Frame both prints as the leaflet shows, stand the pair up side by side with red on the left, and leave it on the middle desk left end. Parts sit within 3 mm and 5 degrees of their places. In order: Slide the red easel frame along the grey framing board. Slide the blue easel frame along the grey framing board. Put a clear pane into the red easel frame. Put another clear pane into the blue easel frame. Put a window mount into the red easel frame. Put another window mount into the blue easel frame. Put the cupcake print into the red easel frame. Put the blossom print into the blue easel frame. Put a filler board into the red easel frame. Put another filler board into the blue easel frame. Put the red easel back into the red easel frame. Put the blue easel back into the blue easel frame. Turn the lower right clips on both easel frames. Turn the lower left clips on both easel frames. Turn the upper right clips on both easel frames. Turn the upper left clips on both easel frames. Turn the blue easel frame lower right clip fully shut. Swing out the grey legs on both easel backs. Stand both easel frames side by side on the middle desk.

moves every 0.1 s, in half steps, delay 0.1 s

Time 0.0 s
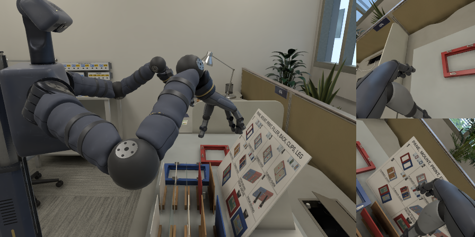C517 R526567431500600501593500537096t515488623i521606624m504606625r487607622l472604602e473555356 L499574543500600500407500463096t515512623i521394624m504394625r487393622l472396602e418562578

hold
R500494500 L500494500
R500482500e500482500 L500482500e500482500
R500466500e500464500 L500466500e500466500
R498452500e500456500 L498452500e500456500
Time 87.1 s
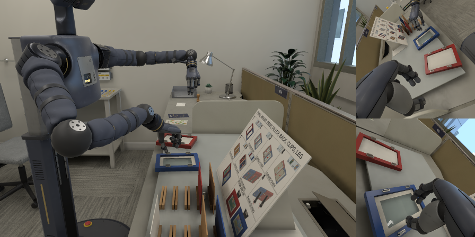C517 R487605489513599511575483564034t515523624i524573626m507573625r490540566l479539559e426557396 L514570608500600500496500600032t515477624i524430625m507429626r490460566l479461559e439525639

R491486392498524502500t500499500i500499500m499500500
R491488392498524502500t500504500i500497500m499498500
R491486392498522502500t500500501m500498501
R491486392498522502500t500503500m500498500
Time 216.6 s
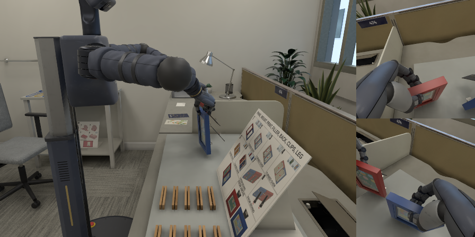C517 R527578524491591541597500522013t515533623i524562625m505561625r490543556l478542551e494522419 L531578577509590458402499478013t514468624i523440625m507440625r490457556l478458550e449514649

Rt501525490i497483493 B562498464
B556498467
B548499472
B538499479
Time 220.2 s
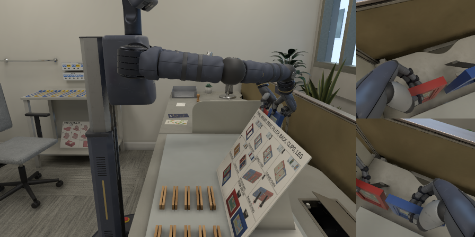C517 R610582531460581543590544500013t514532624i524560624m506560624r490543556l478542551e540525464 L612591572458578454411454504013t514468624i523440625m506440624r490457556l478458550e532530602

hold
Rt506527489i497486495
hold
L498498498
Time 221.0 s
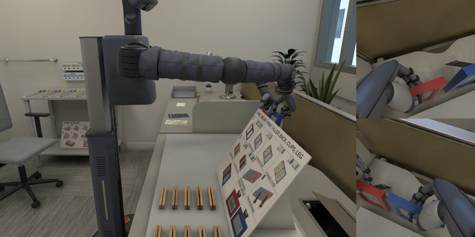C517 R609582531460581543590544500013t515532624i522561625m506560624r490543556l478542551e540525463 L611592571456576452412453505013t514468624i524440625m505440624r490457556l478458550e532531601

L496506498
Rt504527489m500486493 L498506498t503481494i498509497m500510496
Lt501496499i499502499m500502499
L496502500t500501500i500499500m500499500
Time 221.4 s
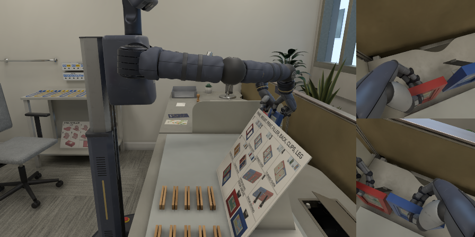C517 R609582530460581543590544500013t515532624i522561625m506560624r490543556l478542551e540525463 L610594570455575451413451506013t515469624i524440625m505440624r490457556l478458550e532532599

Lt500502500i500497500m500497500
R500498502 Lt500503500i500496500m500496500
R500498500 L500500500t500504500i500494500m500494500r500500501l500500501
R498498500 Lt500510500i500488500m500489500r500502504l500502503
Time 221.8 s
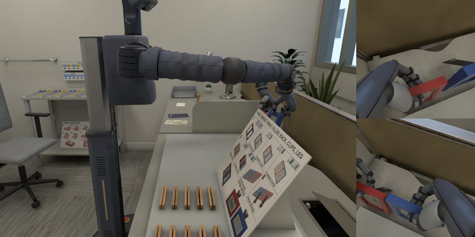C517 R609582531460581543590544500013t515532624i522560625m507560624r490543556l478542551e540525464 L610594570455574451413451506019t515471624i524437625m505437625r490457556l478458550e532532599

Li500490500m501491500r500501504l501503504
Lt500506500r500502507l500501504
R500496498 Lm501497500l500501503
L500494500500502496500t500501500i500498500r500500504l500500502
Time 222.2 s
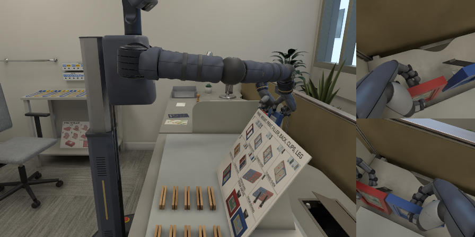C517 R609582531460581543590544500013t515532624i522560625m507560624r490543556l478542551e540525463 L610594570455574451413451506038t515480624i524426625m506427625r490459560l478461554e532532599

R500498500 L504476500499500488500r500500502
L504456502498500480500t500501500m500498500r500500502l501500502e477468586
L490448503498500476500
R498498502500500502500 L468452505500500478500
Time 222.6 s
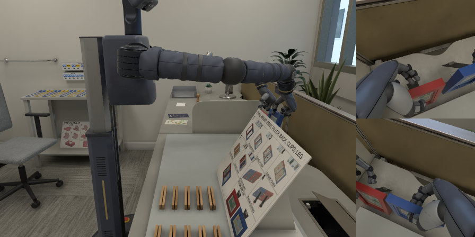C517 R610582530460581543590544500013t515532624i522560625m507560624r490543556l478542551e540525464 L611589570460578451409458507041t515481624i524425625m506425625r490459565l478461557e530529608

R496506504501502510500 L444460507502500480500r500500501l500500502
R495516508501502516500 L426468506504500480500
R495524510501502514500 L410478509506500479500
R499526508499502508500 L399488514510502477500
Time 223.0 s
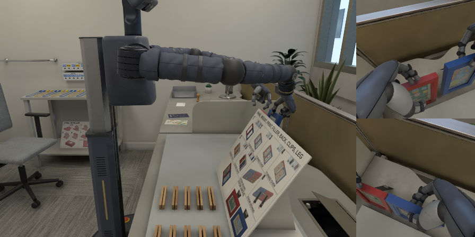C517 R609584531455578544587550500013t515532624i522560625m507560624r490543556l478542551e540527468 L601581571474584453404473505042t515482624i524424625m506424625r490460566l479461559e519521630

R498528502 L391494515514502475500e422462577
R498526498 L389494513514502475500
R500516496 L389492511514502477500
R500506498 L391494513514502477500
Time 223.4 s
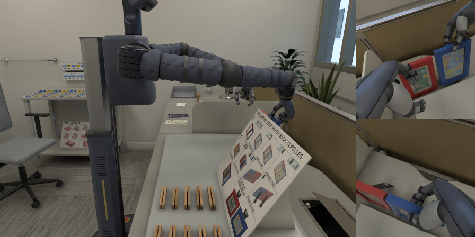C517 R608590533453576544585553499013t515532624i522560625m507560624r490543556l478542551e539530473 L580580575490592461400491504042t515482624i524424625m506424625r490460566l479461559e502514647

L399494514512502477500
L407496514512500477500
L423496510510500481500
Rt504528488i499487495 L442496507507500487500
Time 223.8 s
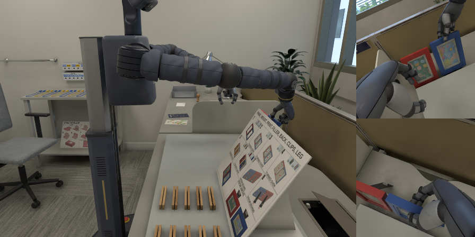C517 R608591533453577544585553499013t515532624i522560625m507560624r490543556l478542551e539531473 L559579579507595470400508504042t515482624i524424625m506424625r490460566l479461559e484517658

L470498502505502494500
L490500501
L500502500500500500500
hold
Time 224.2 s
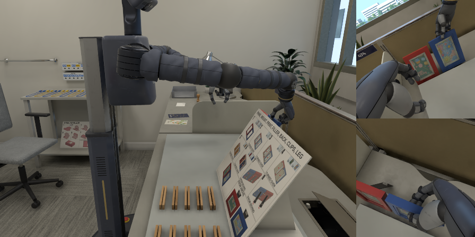C517 R608591532453577544585553499013t515532624i523560625m507560624r490543556l478542551e539530473 L552578580513596474401514505042t515482624i524424625m506424625r490460566l479461559e478518660

L498500500
R498498500 L498498500
R498504504504498502500
R497514508506498502500
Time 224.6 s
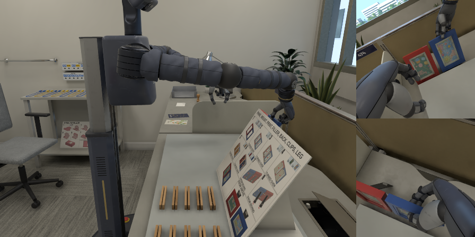C517 R609591532453577544585553499013t515532624i524560625m507560624r490543556l478542551e539530473 L552578580513596474401514504042t515482624i524424625m506424625r490460566l479461559e478518660

R497518506504498502500
R498514504t503524491i498489496m498488494
R500508502t501510497i499495499m499495498
Rt500499500i500501500m500501500
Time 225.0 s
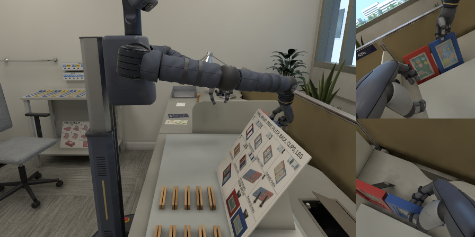C517 R608594534452575546584553501013t515532624i523560625m507560624r490543556l478542551e539533476 L552578580513596474401514504042t515482624i524424625m506424625r490460566l479461559e478518660

Rt500498500i500502500m501502500
Rt500498500i500503500m501503500
Rt500497500i500504500m501504500
Rt501490500i500511500m500511500r500499502l501498502
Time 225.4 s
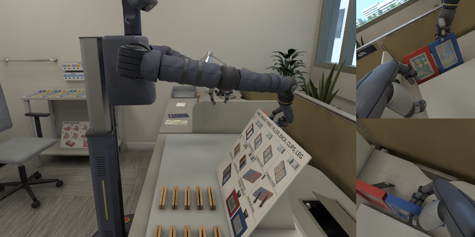C517 R608594534452575546584553501019t515529624i523562625m508562625r490543556l478542551e539533477 L552578580513596474401514504042t515482624i524424625m506424625r490460566l479461559e478518660

Rt501489500m499511500r500498506l501498503
Rt500493500i500508500r500499505l501498506
Rr500499503
R500498498t500499500i500502500m499502500r500500502
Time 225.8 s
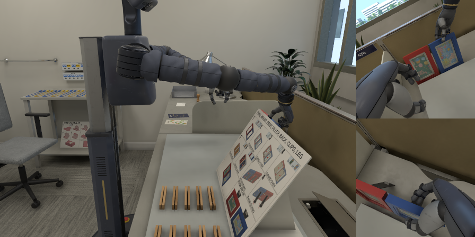C517 R608595534452575546584554501039t515519624i523573625m507573625r490541561l479540554e539533477 L552578580513596474401514504042t515482624i524424625m506424625r490460566l479461559e478518660

R504484498501500492500r500500502l500500502
R506466498501500484500i500502500r500500502l500500502e505478443
R500454496498500480500r500500502e504468431
R488452499498500478500r500500502e502464428
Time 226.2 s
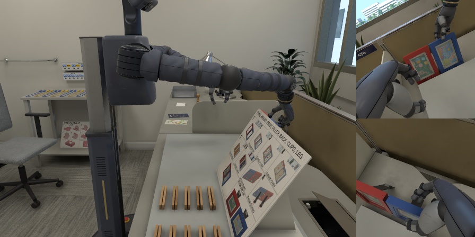C517 R609591534456577546587549502042t515518624i523575625m506575625r490541563l478539558e539531471 L552578580513596473401514504042t515482624i524424625m506424625r490460566l479461559e478518660

R466456501498502478500e497460416
R442458501496502480500
R419462497492500479500r500499501
R407466494490500475500
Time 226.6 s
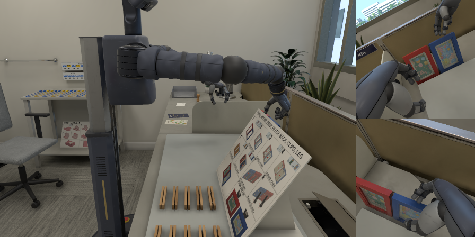C517 R603582533470584544594534499042t515518624i524576625m506575625r490541565l478539559e539522454 L552578580513596473401514504042t515482624i524424625m506424625r490460566l479461559e478518660

R407472494490502475500
R415478495490502479500
R434482497491502483500e490472477
R452488498493500487500e493478485
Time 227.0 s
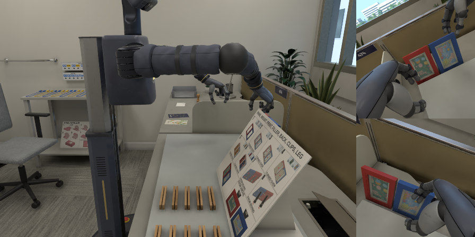C517 R586576531487592538599516496042t515518624i524576625m506575625r490540566l478539559e535513441 L552578580513596474401514504042t515482624i524424625m506424625r490460566l479461559e478518660

R474492500
R490500499498500498500
R500500500
hold
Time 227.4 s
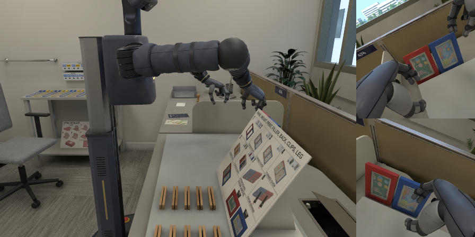C517 R579574531493593535599509495042t515518624i524576625m506575625r490540566l478539559e534511439 L552578580513596474401514504042t515482624i524424625m506424625r490460566l479461559e478518660

hold
hold
hold
R500502502
hold
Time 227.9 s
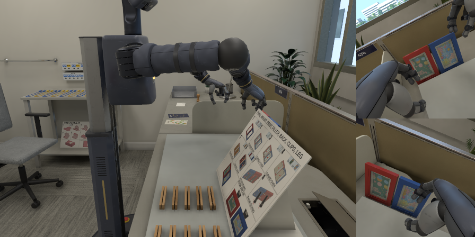C517 R579574531493593535599509495042t515518624i524576625m506575625r490540566l478539559e535511439 L552578580513596474401514504042t515482624i524424625m506424625r490460566l479461559e478518660

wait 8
R500500498
hold
hold
hold
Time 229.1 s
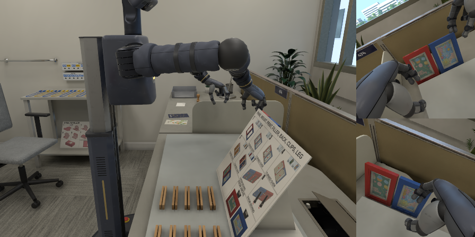C517 R579575531493593535599509495042t515518624i524576625m506575625r490540566l478539559e535511439 L552578580513596474401514504042t515482624i524424625m506424625r490460566l479461559e478518660

hold
hold
hold
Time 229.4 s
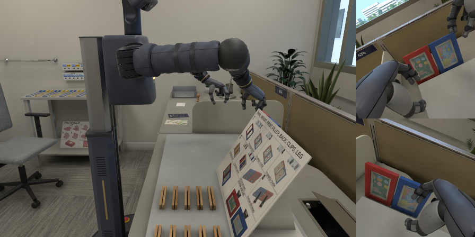C517 R579575531493593535599509495042t515518624i524576625m506575625r490540566l478539559e535511439 L552578580513596474401514504042t515482624i524424625m506424625r490460566l479461559e478518660

hold
hold
R498500502
done
